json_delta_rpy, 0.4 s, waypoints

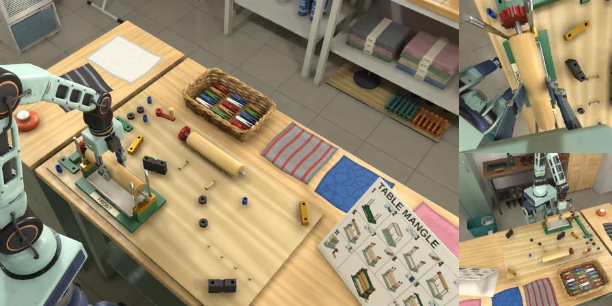R 357 -37 144, 0 -1 -100, 95 -32 0, 48. Base. Camera -270 -619 1253, 58 20 -79, 37 -93 3

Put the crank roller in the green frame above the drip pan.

{"arm": {"position": {"x": -0.6, "y": 0.7, "z": -10.4}, "rotation": {"roll": 0.0, "pitch": -0.1, "yaw": 0.0}, "grip": 0.27}, "base": {"forward": 0.1, "left": 0.0, "turn_left": 0.0}}
